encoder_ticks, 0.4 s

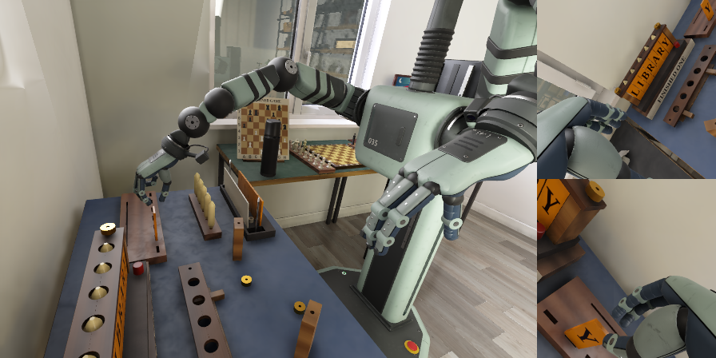R joints 109 1 35 51 33 -15 -24, 708 -104 133, 0 -1 -100, 100 4 0, 16, tips 12 25 104, 20 54 106, 5 54 106, -8 34 55. L joints 159 0 -48 108 -51 -21 -23, 475 357 308, 1 0 -100, -97 25 -1, 81, tips 13 10 103, 18 -89 104, 3 -89 105, -11 -90 102. Torso joints 580. Base. Camera 729 503 463, -42 -81 -41, -90 42 10
3292,2057,2443,2629,2420,1873,1773,16,12,25,104,20,54,106,5,54,106,-8,34,55,3855,2049,1502,3274,1467,1805,1790,81,13,10,103,18,-89,104,3,-89,105,-11,-90,102,580,0,0,2048

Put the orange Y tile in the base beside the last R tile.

3268,2036,2437,2593,2430,1875,1791,17,12,25,104,20,54,106,5,53,106,-8,34,55,3855,2050,1502,3274,1467,1805,1790,81,13,10,103,18,-89,104,3,-89,105,-11,-90,102,580,0,0,2048
